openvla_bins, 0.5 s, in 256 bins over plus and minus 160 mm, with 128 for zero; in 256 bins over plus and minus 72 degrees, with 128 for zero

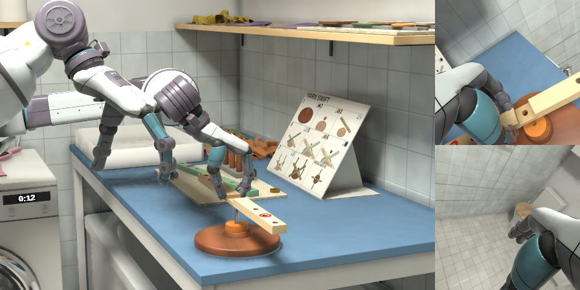R -140 35 1193, 1 98 19, 87 8 -49, 119, tips 21 -14 152, 30 130 154, 6 130 155. L 33 106 1694, 4 98 17, -93 10 -35, 26, tips 21 -34 153, 30 -80 155, 6 -81 154. Camera 547, -1 -98 -19

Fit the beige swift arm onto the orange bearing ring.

128 128 128 128 128 128 255 128 128 128 128 128 128 128 128 128 128 137 130 127 128 126 23 128 128 128 128 128 128 128 128 128
